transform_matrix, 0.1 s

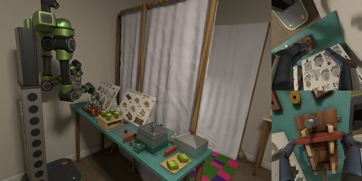R 442 -6 868, 3 -6 -100, -99 9 -4, 118, tips 0 -64 146, 12 68 147, -12 74 147. L 381 252 1072, 5 0 -100, 57 82 3, 46, tips 0 32 145, 12 -31 146, -12 -31 146. Base. Camera -300 -1420 1436, 65 72 -23, 75 -66 6
right matrix: -0.096 -0.995 0.033 0.442 -0.994 0.094 -0.063 -0.006 0.060 -0.039 -0.997 0.868; gripper: 0.118; thumb: 0.000 -0.064 0.146; index: 0.012 0.068 0.147; middle: -0.012 0.074 0.147
left matrix: -0.820 0.570 0.053 0.381 0.571 0.821 0.004 0.252 -0.041 0.034 -0.999 1.072; gripper: 0.046; thumb: 0.000 0.032 0.145; index: 0.012 -0.031 0.146; middle: -0.012 -0.031 0.146
base: 0.000 0.000 0.000

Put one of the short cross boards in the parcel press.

right matrix: -0.096 -0.995 0.034 0.443 -0.994 0.093 -0.063 -0.007 0.059 -0.040 -0.997 0.858; gripper: 0.103; thumb: 0.000 -0.053 0.149; index: 0.012 0.051 0.150
left matrix: -0.820 0.570 0.053 0.380 0.571 0.821 0.005 0.252 -0.041 0.034 -0.999 1.072; gripper: 0.047; thumb: 0.000 0.033 0.145; index: 0.012 -0.032 0.146; middle: -0.012 -0.032 0.146
